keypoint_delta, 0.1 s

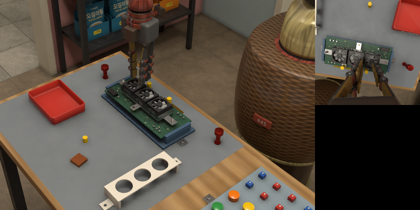R -30 766 1051, -1 100 0, -80 0 60, 26. Camera 885, 2 64 77, 100 -3 0

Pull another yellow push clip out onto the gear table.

R527510528504501506498500498
